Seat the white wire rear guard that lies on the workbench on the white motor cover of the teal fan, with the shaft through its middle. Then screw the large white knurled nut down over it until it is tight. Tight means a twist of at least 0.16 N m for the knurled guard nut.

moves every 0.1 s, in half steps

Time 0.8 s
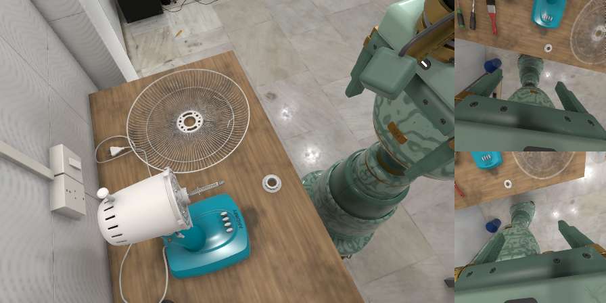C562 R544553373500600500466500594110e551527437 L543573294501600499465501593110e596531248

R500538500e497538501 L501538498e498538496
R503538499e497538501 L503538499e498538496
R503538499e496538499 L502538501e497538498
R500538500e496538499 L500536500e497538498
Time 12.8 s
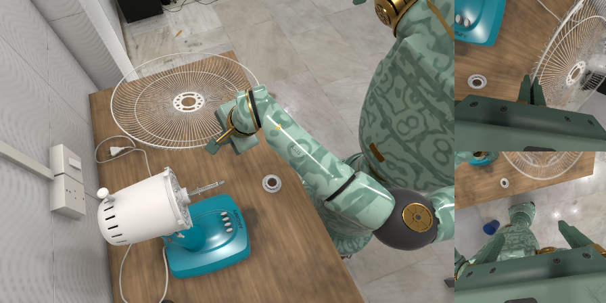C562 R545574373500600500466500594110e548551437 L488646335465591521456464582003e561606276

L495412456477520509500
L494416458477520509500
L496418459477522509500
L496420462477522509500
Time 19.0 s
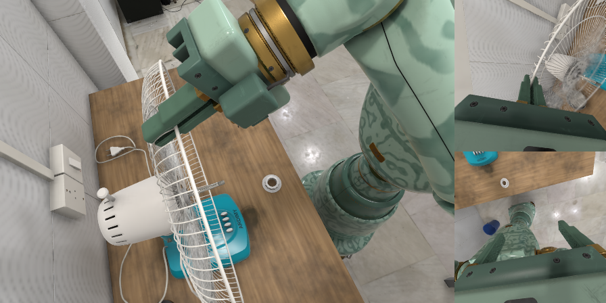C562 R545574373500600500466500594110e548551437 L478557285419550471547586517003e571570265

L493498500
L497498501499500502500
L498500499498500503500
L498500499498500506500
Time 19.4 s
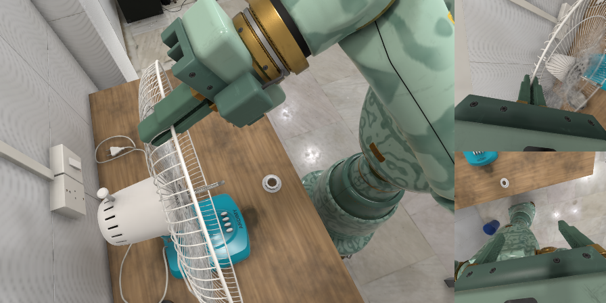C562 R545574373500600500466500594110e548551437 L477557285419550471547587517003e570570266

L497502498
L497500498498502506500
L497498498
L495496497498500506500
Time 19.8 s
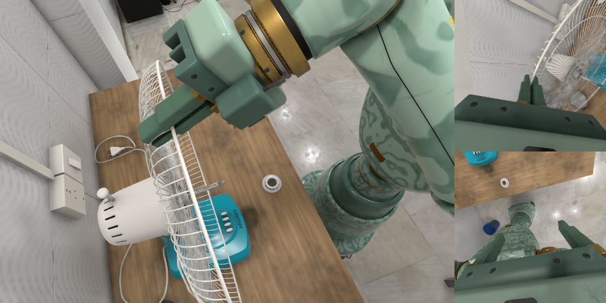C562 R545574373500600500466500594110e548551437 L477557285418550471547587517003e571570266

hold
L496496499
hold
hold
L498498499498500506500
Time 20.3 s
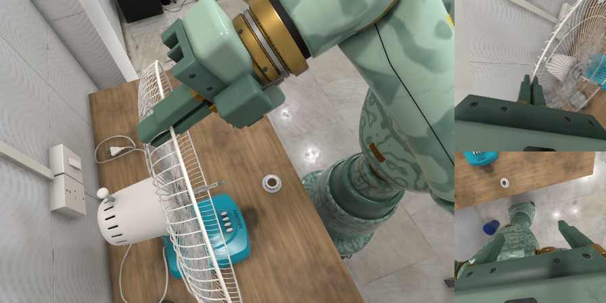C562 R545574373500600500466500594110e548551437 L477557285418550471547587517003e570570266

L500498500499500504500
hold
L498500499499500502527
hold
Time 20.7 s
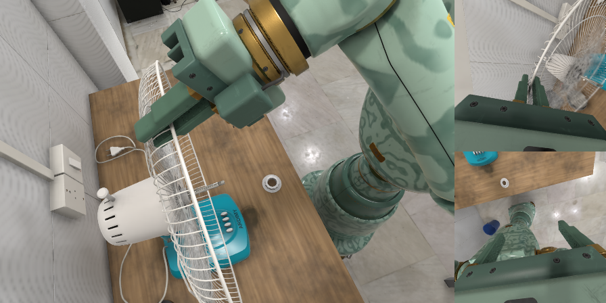C562 R545574373500600500466500594110e548551437 L477557285418550471547587517026e570570266

hold
L500498500
hold
hold
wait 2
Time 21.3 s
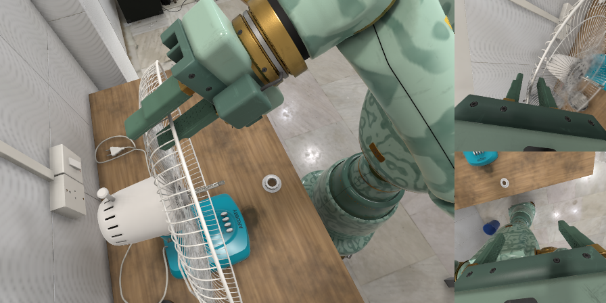C562 R545574373500600500466500594110e548551437 L477557285418549470546587517030e570570266

L517490504
L536480511
L552478520504496498500
L559484522510490492503
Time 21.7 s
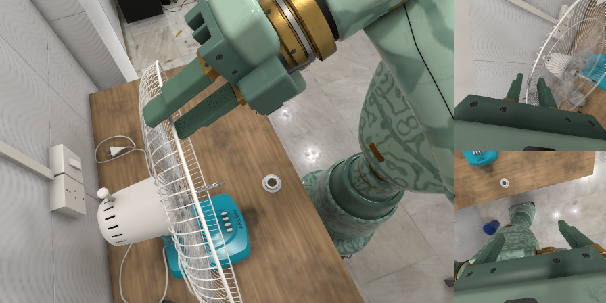C562 R545574373500600500466500594110e548551437 L483554287418550470546587518030e572569264

L555500522516484487500
L545522523518478483503
L541542525519476482500
L540556526520476480500
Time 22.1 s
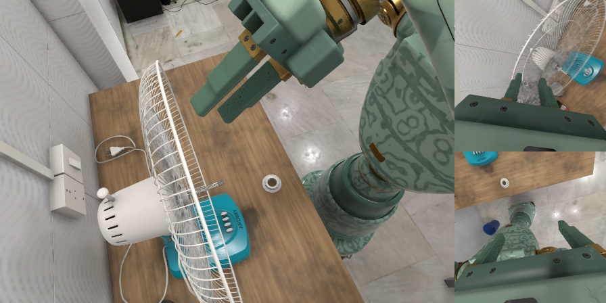C562 R545574373500600500466500594110e548551437 L494558292429562466551578536035e573565266

L541570529522476481500
L541580532521478483504
L540590534519478482500
L537596534519478482500
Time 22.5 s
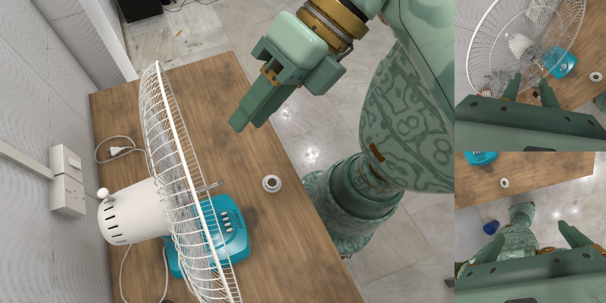C562 R545574373500600500466500594110e548551437 L503576299444575466552565556039e574564266

L534598532519478482500
L532598531518480483503
L530598531517482485500
L528600530517482485500
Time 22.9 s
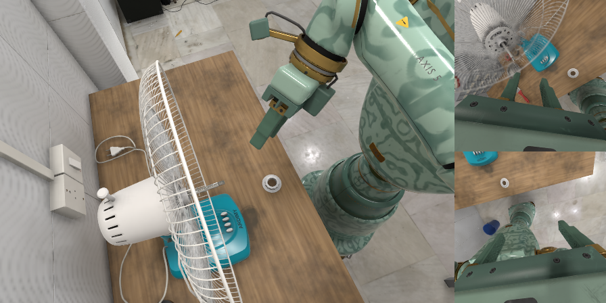C562 R545574373500600500466500594110e548551437 L510598306458585469548550572042e572567265

L526600529517484485500
L525598528517484485503e482546495
L525598528516482487500
L523600527516484487500
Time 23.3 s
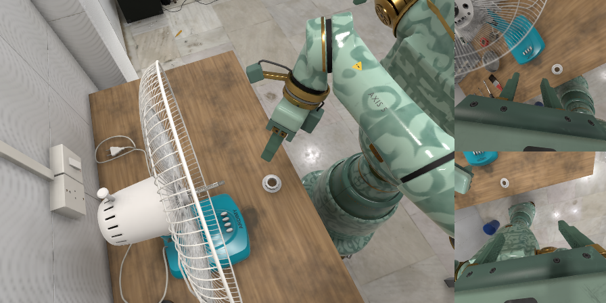C562 R545574373500600500466500594110e548551437 L515621312471593475542535583045e568576264

L520600528516484487500
L518600527516484487503
L518600524518482488500e485572497
L516598523518482488500
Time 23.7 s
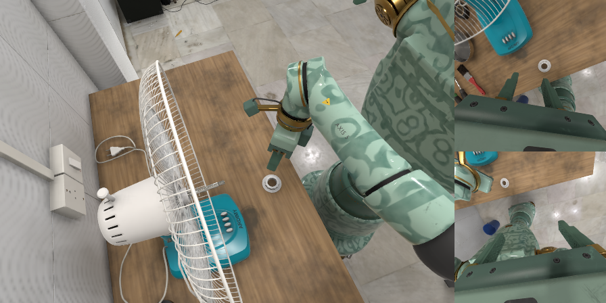C562 R545574373500600500466500594110e548551437 L519644318484597484533521592048e565590264

L513598520516482487500
L513602520516482487503
L510602518515484488500
L506600513514486490503
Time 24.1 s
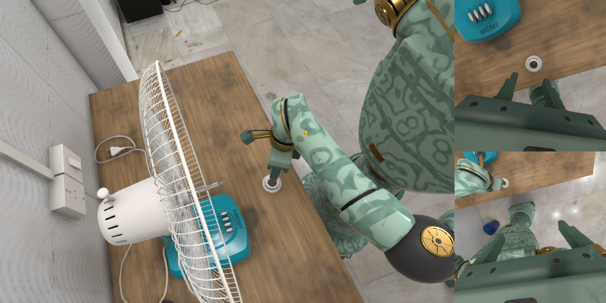C562 R545574373500600500466500594110e548551437 L522666323496600494522507597051e564606265

L503590509509490494500
L500578507507496497500
L498556503504498501500
L499532502502498501500
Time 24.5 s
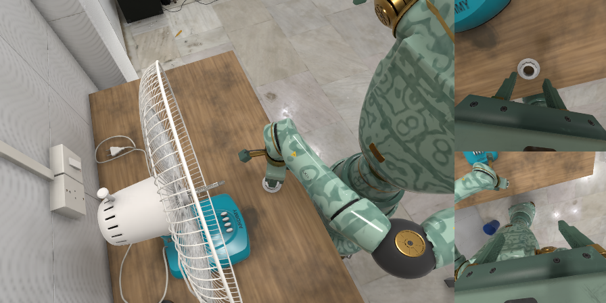C562 R545574373500600500466500594110e548551437 L522684324500600500517501599054e565618267

L500514500
hold
hold
hold
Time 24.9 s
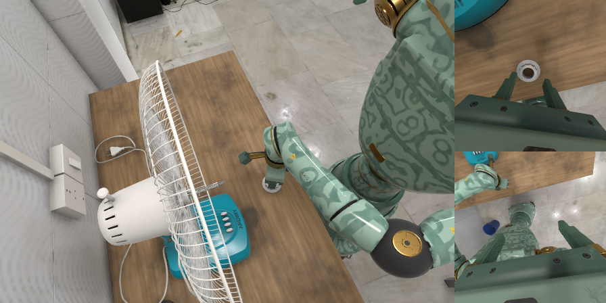C562 R545574373500600500466500594110e548551437 L522686324499600500516500599054e565619267

L501514496500500500503
L502530494
L503540495
L501540496
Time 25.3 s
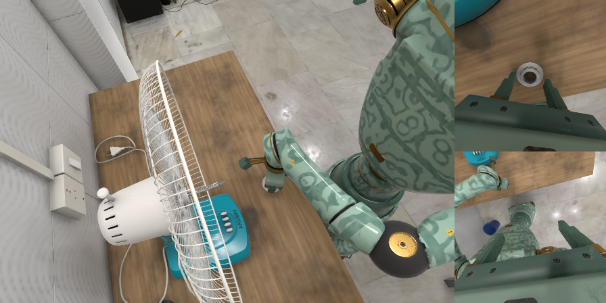C562 R545574373500600500466500594110e548551437 L522693323500600500516500599057e566623267

L501532498
L502522501
L500510500
hold
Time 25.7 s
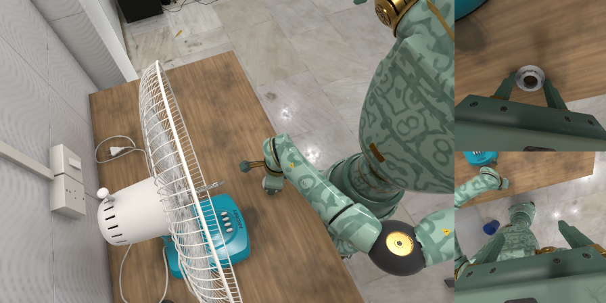C562 R545574373500600500466500594110e548551437 L522696323500600500516500599057e566626268

L501504498501500498500
L501504498501500498493
hold
hold
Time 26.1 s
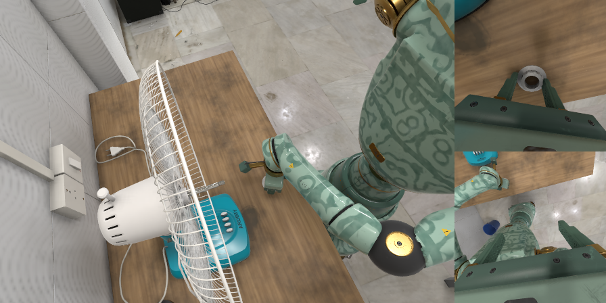C562 R545574373500600500466500594110e548551437 L522696323500600500516500599050e566626268

L502504501500500500493
hold
L500504500500500500493
hold
hold
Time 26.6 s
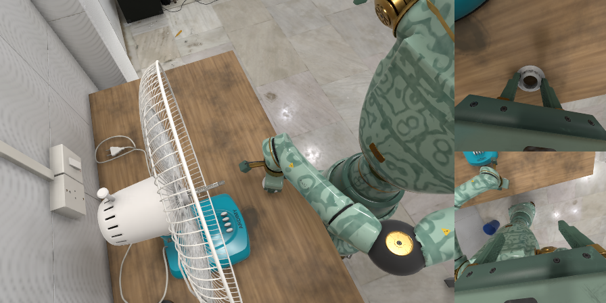C562 R545574373500600500466500594110e548551437 L522696323500600500516500599042e566626268

L500502500
L500492500
L500478500
L500464500
L503458499
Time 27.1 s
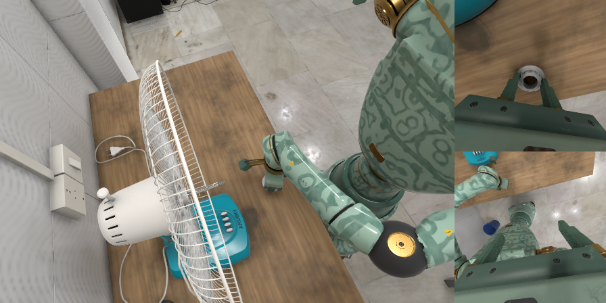C562 R545574373500600500466500594110e548551437 L522692323500600500516500599042e566623267

L503466499
L500478500
L500490500e501502498
L502496501
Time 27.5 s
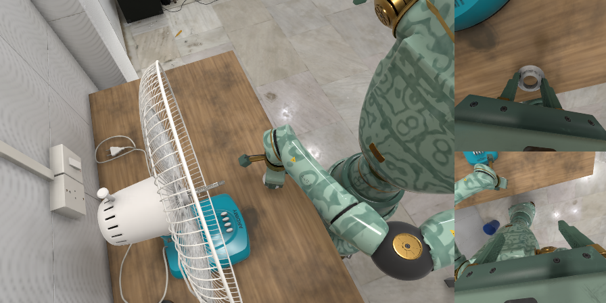C562 R545574373500600500466500594110e548551437 L522687323500600500516500599042e565621266

hold
hold
L498490499501496506500
L497480498504492512500
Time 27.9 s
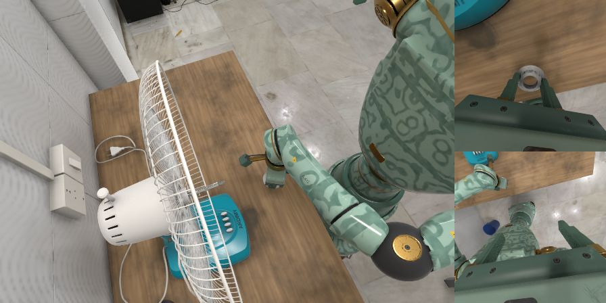C562 R545574373500600500466500594110e548551437 L522686323498600500515500599042e566621265

L493468496506490520500
L492458494507486526500
L490452493507484529500
L487450491506484530500
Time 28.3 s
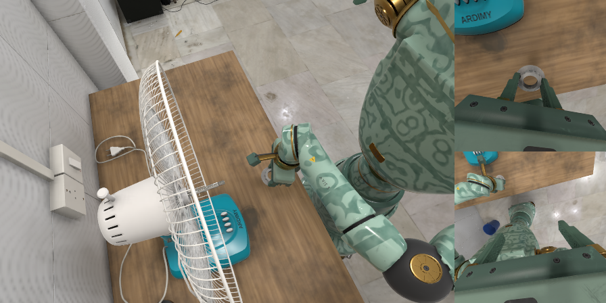C562 R545574373500600500466500594110e548551437 L520678322479598504505497600042e568617258

L487450487506482530500
L487450484507482529500
L485450483507484529500
L484450480508484532500
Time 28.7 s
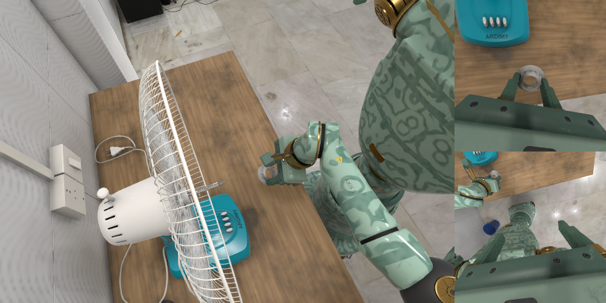C562 R545574373500600500466500594110e548551437 L517666319457590505493491599042e571613250

L485450478508482532500
L484450477506482530500
L482450476506484530500
L483448475506484530500
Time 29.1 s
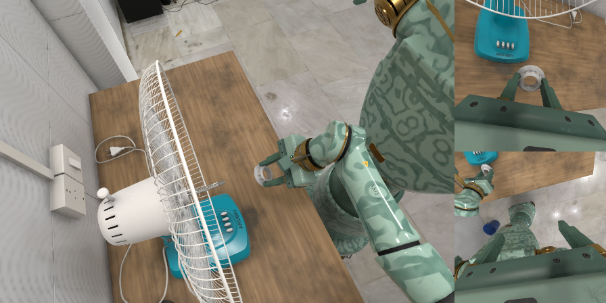C562 R545574373500600500466500594110e548551437 L513655314436577503483483597042e574611245

L484448473506482530500
L483448472506482530500
L483448472506482530500
L484448473506482530500
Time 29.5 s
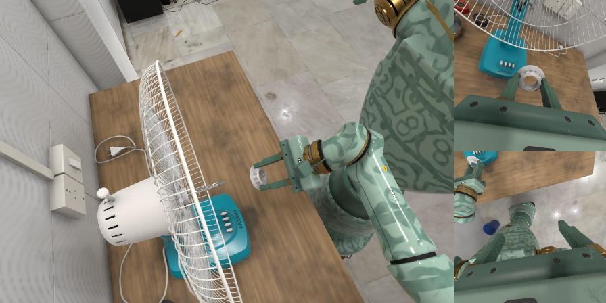C562 R545574373500600500466500594110e548551437 L509644308420560497475473593042e577611241

L484448473507482533500
L484448473507482533500
L484446473506484530500e504502498
L485446476506484530500e502498497
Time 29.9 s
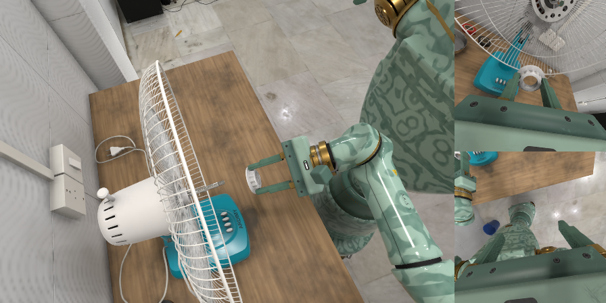C562 R545574373500600500466500594110e548551437 L505632302409540488471461588042e578612240

L487446477506482530500
L487446477505482532500
L487444480507482533500e495524511
L489442481506482530500e495534516
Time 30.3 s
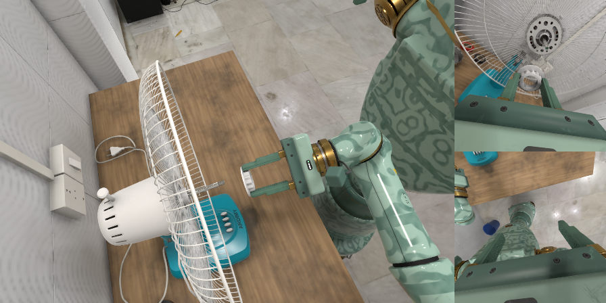C562 R545574373500600500466500594110e548551437 L502620297404518477471449581042e577615241

L489442483506484528500e494536520
L492448487505486525500e494532520
L494462491504490519500e495528518
L496476495502494511500e497518512
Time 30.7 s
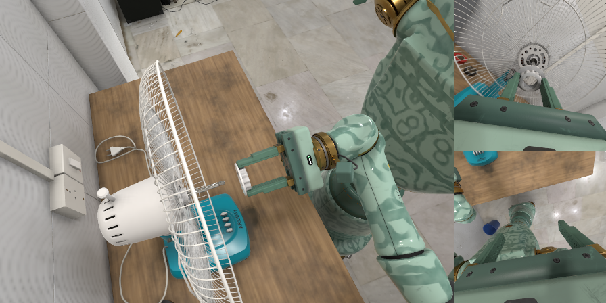C562 R545574373500600500466500594110e548551437 L500608294405502467473441576042e576621245

L499488497501498506500
hold
hold
hold
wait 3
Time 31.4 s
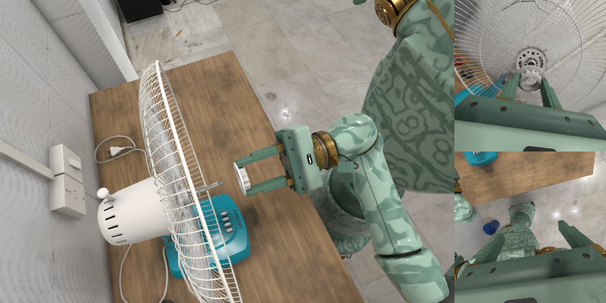C562 R545574373500600500466500594110e548551437 L500607293406500467473440575042e576622245

L485498497505498503500e497510508
L471498493511498505500e497520515
L465498491516500505500e498524513
L462498489521500509500e500524514
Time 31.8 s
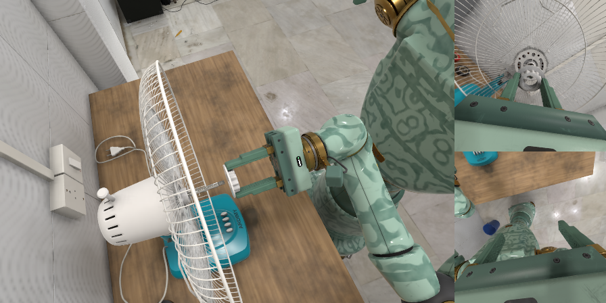C562 R545574373500600500466500594110e548551437 L494607292406500466474433570042e576626248

L458500484527500510500e501532520
L456498483533500512500e501536524
L458500484533500512500e501534524
L461500486527502510500e499528523
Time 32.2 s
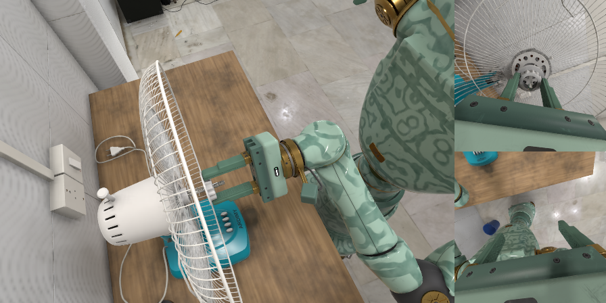C562 R545574373500600500466500594110e548551437 L484607288406501465480417552042e575633253

L470500487516502508500e499518516
L479500491505500503500e499506509
L487498494488500497500
L496498499473500490500
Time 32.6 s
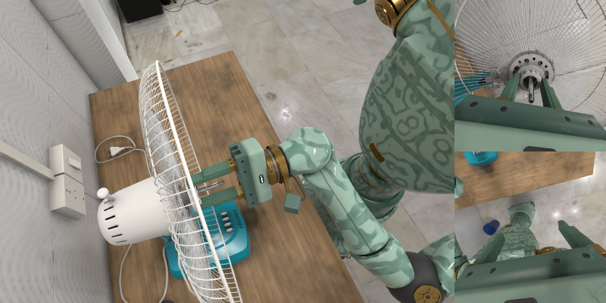C562 R545574373500600500466500594110e548551437 L479607286406500466482415550042e575634255

L498498499467500488500
L498500499467500488500
L498498499467500488500e497478486
L497498501466500487500
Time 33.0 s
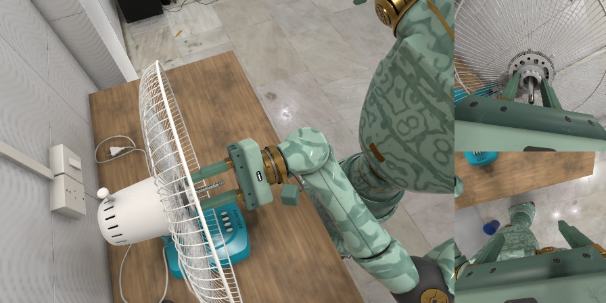C562 R545574373500600500466500594110e548551437 L478607286406499465475433570042e574630253

L496498499468500486500
L497498498468500486500e496472488
L498500499467500488500
L498498499466500487500
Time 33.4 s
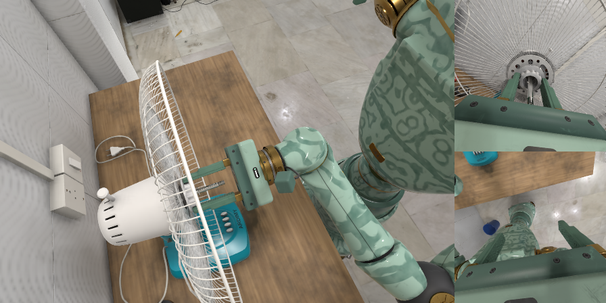C562 R545574373500600500466500594110e548551437 L477607286406500465469456584042e573624251

L497498501466500487500
L497498501469500489500
L500500500481500492500e499482494
hold
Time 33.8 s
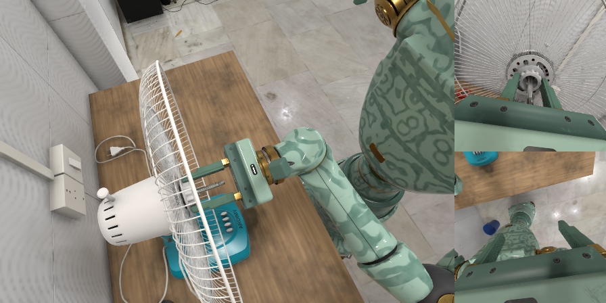C562 R545574373500600500466500594110e548551437 L477607286406500466466477591042e573620249

hold
hold
hold
L499498502477500492490
L499498502450500481500
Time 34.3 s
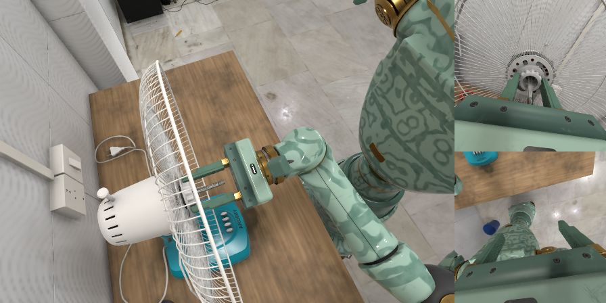C562 R545574373500600500466500594110e548551437 L477607286406500465466485593042e573619249

L499498502427502473500e496448488
L499498502411502468500
L498498503405500466500e496436495
L498498503405502466500
